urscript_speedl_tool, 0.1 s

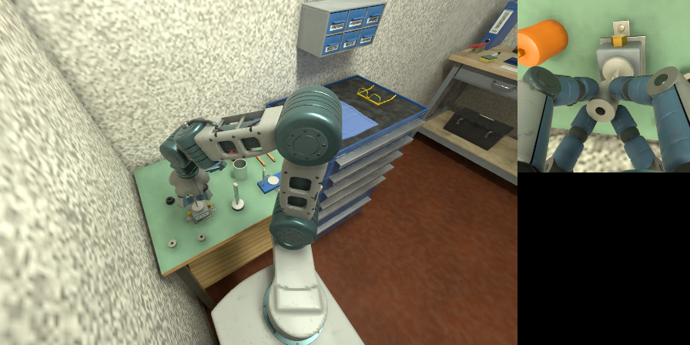R -216 561 409, -17 96 21, -36 13 -92, 21, tips 0 -20 156, 20 0 157, 0 21 156, -20 0 157. Base. Camera 1533, 0 74 67, 100 0 0

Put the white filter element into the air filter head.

speedl(in_tool([0.005, 0.005, 0.027, 0.00, 0.00, 0.00]), a=5)
rq_move(245)
set_thumb([0.000, 0.000, 0.000])
set_index([0.000, 0.000, 0.000])
set_middle([0.000, 0.000, 0.000])
set_ring([0.000, 0.000, 0.000])
set_base([0.000, 0.000, 0.00])
